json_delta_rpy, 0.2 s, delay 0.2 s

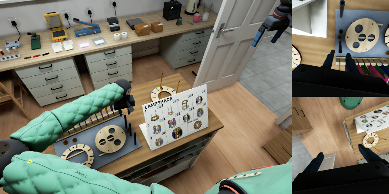R 631 -390 535, 0 0 -100, 0 100 0, 110. L 668 328 170, -1 0 -100, 0 100 0, 36. Base. Camera 107 410 970, 61 -22 -76, -31 -95 3

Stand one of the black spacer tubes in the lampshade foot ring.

{"right": {"position": {"x": 0.1, "y": 0.4, "z": 0.1}}, "left": {"position": {"x": -1.1, "y": 0.1, "z": -17.7}, "grip": 0.26}}
